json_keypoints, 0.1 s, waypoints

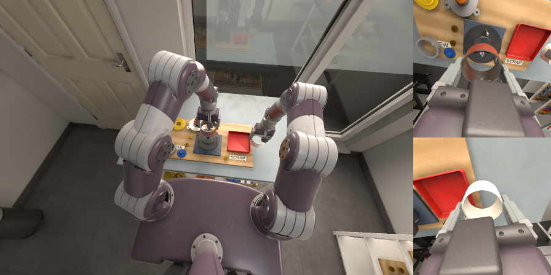R 482 -241 104, 0 0 -100, -1 -100 0, 84. L 452 53 225, 1 0 -100, 0 -100 0, 84. Base. Head 7 60. Camera 9 7 884, 49 6 -87, 12 -99 0
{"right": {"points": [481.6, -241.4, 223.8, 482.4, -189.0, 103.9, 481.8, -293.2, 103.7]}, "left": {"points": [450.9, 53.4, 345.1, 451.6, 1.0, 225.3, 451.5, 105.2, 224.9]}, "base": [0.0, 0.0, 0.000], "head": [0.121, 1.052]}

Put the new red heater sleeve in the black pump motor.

{"right": {"points": [481.8, -241.6, 224.2, 481.8, -194.5, 104.2, 481.8, -288.7, 104.2]}, "left": {"points": [450.9, 53.9, 319.7, 452.4, 6.5, 199.8, 451.1, 100.7, 199.6]}, "base": [0.3, -0.6, 0.001], "head": [0.118, 1.051]}
